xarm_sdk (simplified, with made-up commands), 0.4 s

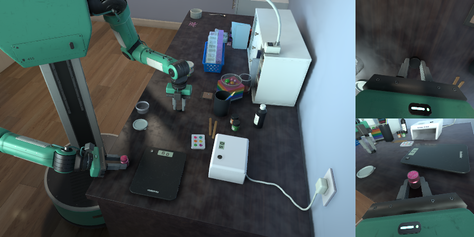R 445 140 15, 9 92 -39, 100 -10 0, 30. L 225 468 19, 1 0 -100, 53 85 1, 30. Camera 1143 90 857, -68 28 -68, 38 93 0
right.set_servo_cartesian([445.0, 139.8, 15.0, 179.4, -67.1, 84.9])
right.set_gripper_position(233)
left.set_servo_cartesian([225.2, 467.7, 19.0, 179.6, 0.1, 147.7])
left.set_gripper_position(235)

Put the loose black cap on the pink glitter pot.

right.set_servo_cartesian([445.0, 139.8, 14.9, 179.3, -67.2, 85.0])
right.set_gripper_position(160)
left.set_servo_cartesian([229.6, 461.4, 36.6, 179.6, 0.6, 150.2])
left.set_gripper_position(0)
